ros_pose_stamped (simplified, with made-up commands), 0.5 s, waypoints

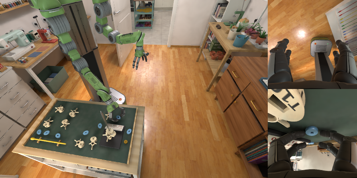R 617 -271 22, 64 -9 -76, 14 99 0, 35, tips 18 -25 130, 18 26 130, -18 25 131, -18 -25 131. L 469 196 221, 0 0 -100, 0 -100 0, 126, tips 18 74 147, 18 -74 147, -18 -74 147, -18 74 147. Base. Camera 1051 -551 877, -47 51 -72, 77 63 -6
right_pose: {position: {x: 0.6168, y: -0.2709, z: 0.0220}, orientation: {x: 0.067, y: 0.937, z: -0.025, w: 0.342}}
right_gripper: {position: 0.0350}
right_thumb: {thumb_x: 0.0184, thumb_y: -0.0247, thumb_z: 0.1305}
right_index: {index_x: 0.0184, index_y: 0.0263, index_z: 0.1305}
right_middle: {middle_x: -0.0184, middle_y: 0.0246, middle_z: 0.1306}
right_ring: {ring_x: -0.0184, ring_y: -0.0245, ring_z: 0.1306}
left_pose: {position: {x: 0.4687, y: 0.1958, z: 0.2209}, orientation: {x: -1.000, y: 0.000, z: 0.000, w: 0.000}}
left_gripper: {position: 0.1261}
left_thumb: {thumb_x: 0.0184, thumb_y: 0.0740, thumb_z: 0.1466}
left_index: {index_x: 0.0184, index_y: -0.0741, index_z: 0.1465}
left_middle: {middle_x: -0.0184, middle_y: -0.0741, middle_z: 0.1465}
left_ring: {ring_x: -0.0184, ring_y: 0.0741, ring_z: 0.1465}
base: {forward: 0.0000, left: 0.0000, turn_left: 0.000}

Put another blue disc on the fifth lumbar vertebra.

right_pose: {position: {x: 0.6159, y: -0.2713, z: 0.0179}, orientation: {x: 0.066, y: 0.938, z: -0.026, w: 0.341}}
right_gripper: {position: 0.0155}
right_thumb: {thumb_x: 0.0184, thumb_y: -0.0226, thumb_z: 0.1297}
right_index: {index_x: 0.0184, index_y: 0.0182, index_z: 0.1295}
right_middle: {middle_x: -0.0184, middle_y: 0.0153, middle_z: 0.1288}
right_ring: {ring_x: -0.0184, ring_y: -0.0153, ring_z: 0.1288}
left_pose: {position: {x: 0.4687, y: 0.1961, z: 0.2208}, orientation: {x: -1.000, y: 0.000, z: 0.000, w: 0.000}}
